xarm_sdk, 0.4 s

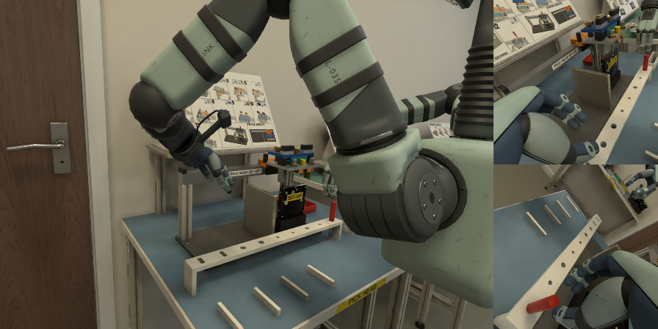R 401 -139 153, -1 0 -100, -1 100 0, 26, tips 12 20 105, 20 59 106, 6 59 105, -9 34 55. L 376 265 235, -29 -49 -82, -87 50 1, 24, tips 12 -21 104, 19 -58 105, 5 -58 105, -8 -34 55. Base. Camera -97 568 401, 79 -58 -21, -58 -81 5
right.set_servo_cartesian([401.0, -138.5, 153.3, 180.0, -0.3, -179.7])
right.set_gripper_position(270)
right.move_thumb(12.4, 20.5, 104.8)
right.move_index(19.9, 58.6, 105.7)
right.move_middle(5.8, 58.8, 105.4)
right.move_ring(-8.6, 34.1, 55.0)
left.set_servo_cartesian([376.2, 265.2, 235.1, 179.5, -35.0, -119.8])
left.set_gripper_position(253)
left.move_thumb(12.4, -21.1, 104.1)
left.move_index(19.5, -57.8, 105.1)
left.move_middle(5.1, -57.6, 105.2)
left.move_ring(-8.4, -33.9, 55.1)
base.move(0.0, 0.0, 0.0)

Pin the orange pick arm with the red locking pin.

right.set_servo_cartesian([400.2, -139.2, 146.8, 180.0, -0.2, -179.8])
right.set_gripper_position(269)
right.move_thumb(12.6, 20.5, 104.8)
right.move_index(19.9, 59.0, 105.8)
right.move_middle(5.8, 58.7, 105.4)
right.move_ring(-8.6, 33.7, 54.3)
left.set_servo_cartesian([376.0, 265.4, 235.1, 179.5, -35.1, -119.8])
left.move_thumb(12.8, -20.9, 104.0)
left.move_index(19.1, -57.4, 105.1)
left.move_middle(6.0, -57.6, 105.4)
base.move(0.2, 0.1, 0.0)
